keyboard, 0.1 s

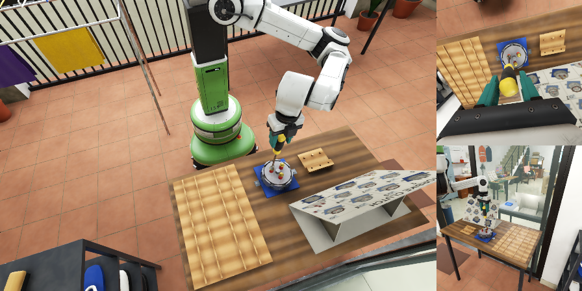R 163 610 422, 0 100 0, 96 0 27, 44. Base. Camera 884, -6 83 56, 100 7 0

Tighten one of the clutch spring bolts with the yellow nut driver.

> a1 q12
